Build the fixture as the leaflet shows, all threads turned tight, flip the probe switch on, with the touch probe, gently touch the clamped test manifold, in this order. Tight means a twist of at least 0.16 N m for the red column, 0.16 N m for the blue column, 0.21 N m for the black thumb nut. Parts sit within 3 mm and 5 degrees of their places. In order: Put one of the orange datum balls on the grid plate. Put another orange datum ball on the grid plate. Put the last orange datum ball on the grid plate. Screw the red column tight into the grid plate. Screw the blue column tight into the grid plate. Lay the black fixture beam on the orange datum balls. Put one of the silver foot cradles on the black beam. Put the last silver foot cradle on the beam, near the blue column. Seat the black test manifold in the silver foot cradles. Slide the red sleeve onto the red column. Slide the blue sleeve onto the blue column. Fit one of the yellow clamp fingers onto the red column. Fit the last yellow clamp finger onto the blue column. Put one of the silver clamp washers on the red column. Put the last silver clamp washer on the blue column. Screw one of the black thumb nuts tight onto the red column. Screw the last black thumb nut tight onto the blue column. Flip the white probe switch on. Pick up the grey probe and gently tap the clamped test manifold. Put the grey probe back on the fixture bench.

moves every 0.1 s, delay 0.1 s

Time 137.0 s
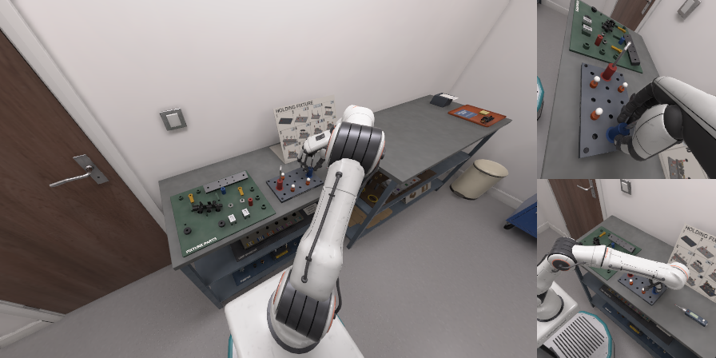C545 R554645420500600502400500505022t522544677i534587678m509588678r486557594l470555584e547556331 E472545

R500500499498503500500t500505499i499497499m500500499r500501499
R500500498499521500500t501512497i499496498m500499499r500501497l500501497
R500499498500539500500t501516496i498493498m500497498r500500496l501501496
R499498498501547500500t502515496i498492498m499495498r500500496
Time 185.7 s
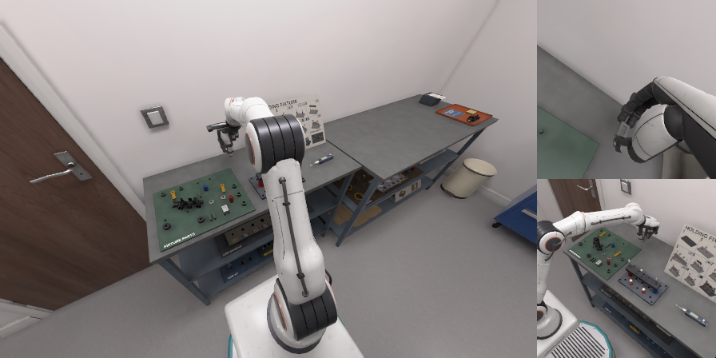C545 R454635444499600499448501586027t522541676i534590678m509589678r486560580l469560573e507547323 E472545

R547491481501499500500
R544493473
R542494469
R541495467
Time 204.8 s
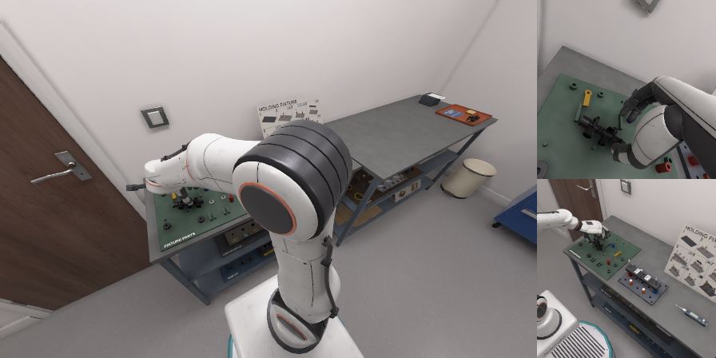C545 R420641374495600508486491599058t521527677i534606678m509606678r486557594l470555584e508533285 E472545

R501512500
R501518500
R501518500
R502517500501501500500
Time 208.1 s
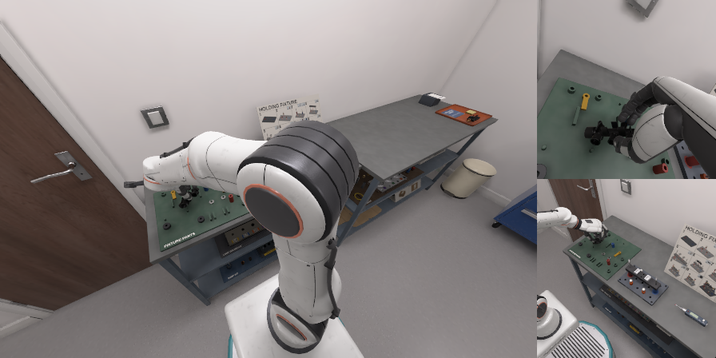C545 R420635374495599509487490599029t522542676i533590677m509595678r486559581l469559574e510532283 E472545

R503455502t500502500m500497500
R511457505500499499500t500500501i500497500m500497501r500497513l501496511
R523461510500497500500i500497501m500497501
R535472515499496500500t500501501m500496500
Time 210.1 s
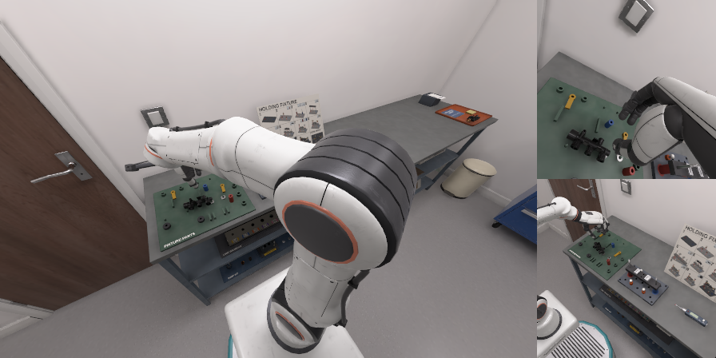C545 R428624376503599510475491596045t521534676i534599678m509600678r486557594l470555584e518531278 E472545

R488535490500497496500m500501500
R495525495500498498500
R500511498
hold
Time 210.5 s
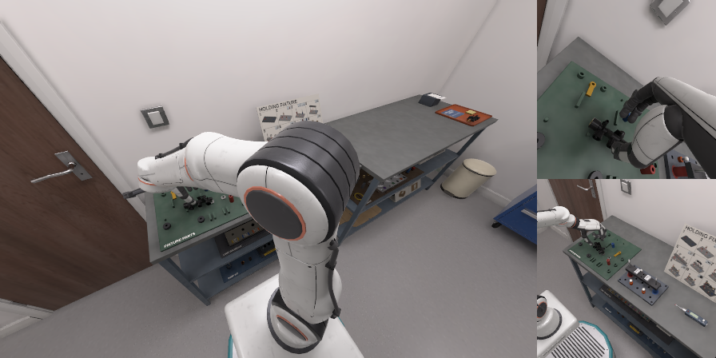C545 R423639371510599511470493595052t521529676i534603678m509603678r486557594l470555584e509533283 E472545

R501498500
hold
R501503500499500500500
R500511501498502499500
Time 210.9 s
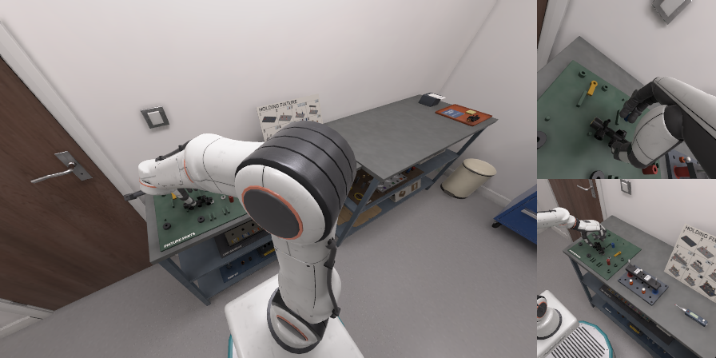C545 R422640371510599511470492595052t521529676i534603678m509603678r486557594l470555584e509533284 E472545

R500517501498503498500
R500519501498502498500
R501518500
R501517500
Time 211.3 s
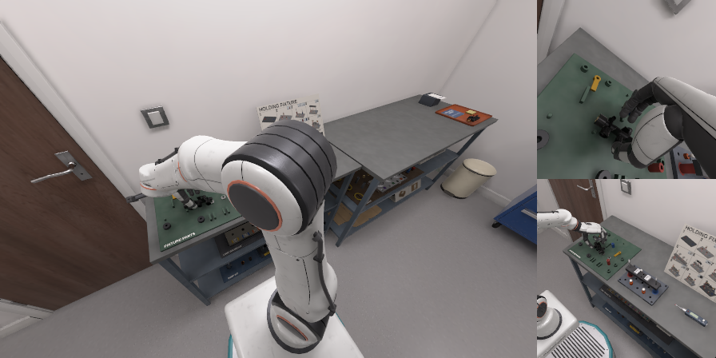C545 R422647371512599508472496596052t521529676i534603678m509603678r486557594l470555584e504534287 E472545

R501514499500500500500
hold
hold
R501499500
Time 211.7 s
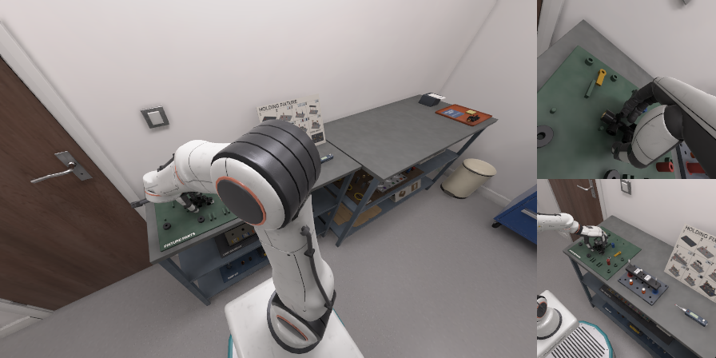C545 R422652371513599507473497596052t521529676i534603678m509603678r486557594l470555584e502535288 E472545

Rt500505500i500495500m500496500
Ri500494500m500495500
Rt500505500i500499500m500495500
Rt500504500m500495500
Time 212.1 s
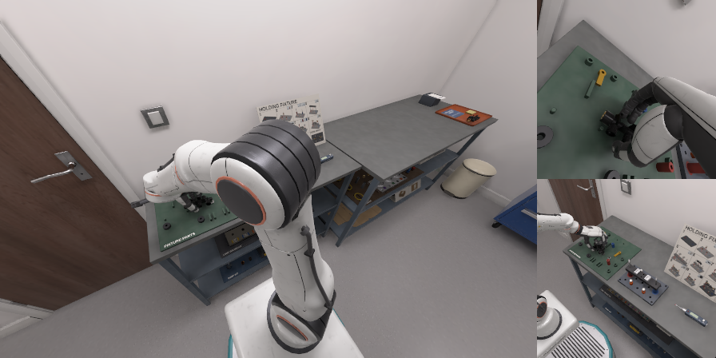C545 R422652371513599507473496596046t521533676i534600678m509600678r486557594l470555584e502535288 E472545

Rt500499500m500495500
Rm500495500
Rm500495500
Rm500495500
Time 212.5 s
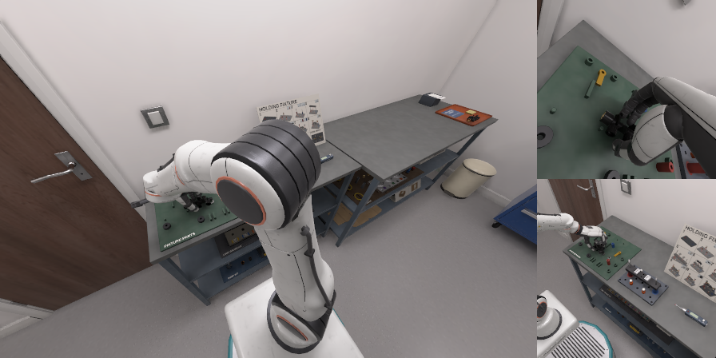C545 R422652371513599507473496596043t521534676i534601678m509594678r486557594l470555584e502535288 E472545

Rm500495500
Rm500495500
Rm500495500
Rm500495500
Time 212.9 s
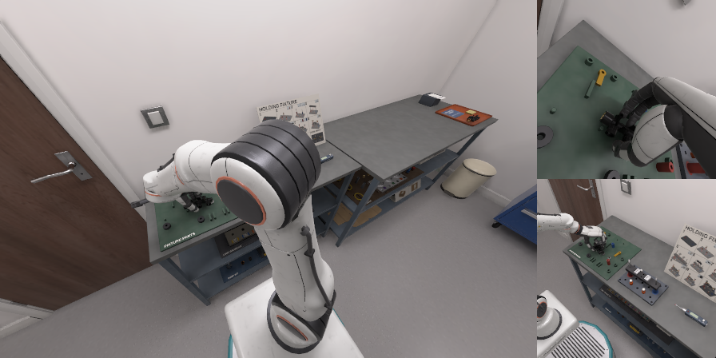C545 R422652371513599507473496596041t521533676i534601678m509588678r486557594l470555584e502535288 E472545

Rt500501500i500499500m500499500
Rt500505499i500497499m500499499r500500499l501501499
Rm500500499r500500496l501501497
Ri500497499m500498499l501500496
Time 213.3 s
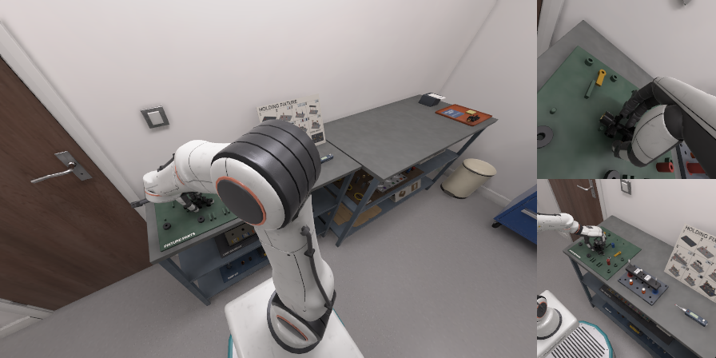C545 R422652371513599507473496596038t521534676i534600678m509586678r486557593l470556584e502535288 E472545

Rt500503500r500500496l500500496
Ri500499500r500501496l500501497
hold
Rt500504499i500499500m500497499r500501497l500501498
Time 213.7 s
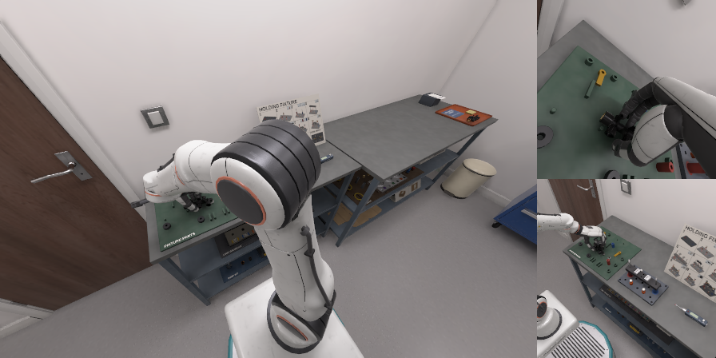C545 R422652371513599507473496596037t522534676i534598677m509586678r486557588l470556580e502535288 E472545

Rt500505499i500498500r500501498
R501494500m500496499r500501498l500501498
R501482500r500501498
R501468500t500504500i500499500l501500498
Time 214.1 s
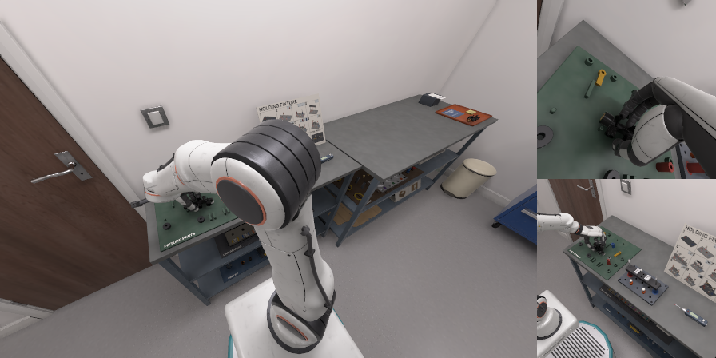C545 R422652371513599507473496596033t522537676i534597677m509585678r486558585l469557577e502535288 E472545

R501459500t500503500i500498500m500499500r500501498
R501455500t500498501i500501501m500501501r500499505l501498505
R501454500t499503501i500497501m500497501r500498510l500498509
R502454500i500496501m500496501
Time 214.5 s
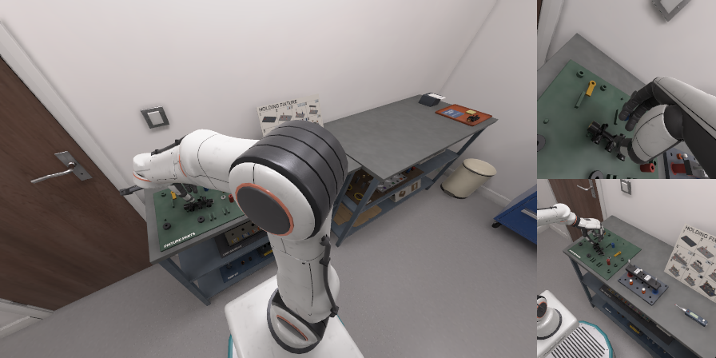C545 R422636372512599508473496596027t522540676i534596678m509582677r486559585l470557577e508533284 E472545

R503465501t500505500i500494500m500495500
R502483501t500506500i500493500m500494500l501500501
Rt500505500i500493500m500495500
Rt500505500i500493500
